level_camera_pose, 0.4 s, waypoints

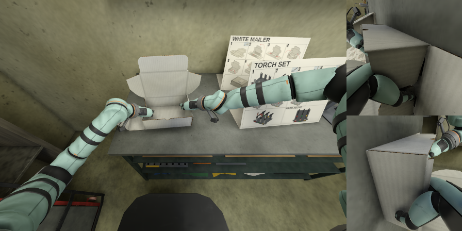R 74 447 423, -3 71 70, -100 2 -6, 11, tips 9 29 102, 16 53 103, 3 52 103. L -135 470 394, -13 75 65, -99 -9 -9, 0, tips 12 -34 104, 18 -44 104, 5 -42 105. Base. Head 0 43. Camera 487, 0 78 63, 100 0 0
R519612356497571570400502494011t500500500i500500500m500500500 L466617348487575565401491491000t500500500i500500500m500500500 B500500500 E500500

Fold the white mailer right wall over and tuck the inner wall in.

R518613356497572570400502494000t507508499i501498500m500499500 L467619349488576564401491492000t505465478i498520488m499510494
